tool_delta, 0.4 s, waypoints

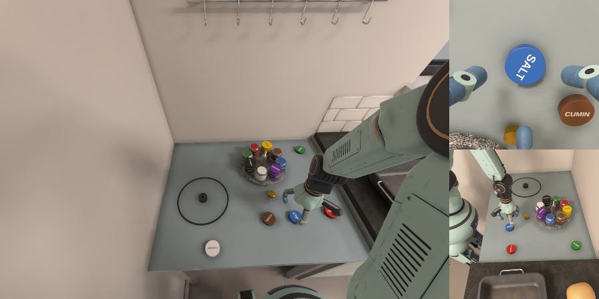R 274 624 270, -1 100 0, -96 -1 -30, 78, tips 0 -47 146, 40 23 147, -41 24 147. Base. Camera 692, 0 74 68, 100 0 0

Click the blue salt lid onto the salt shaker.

R511496510500501500499t500500500i500500500m500500500 B500500500
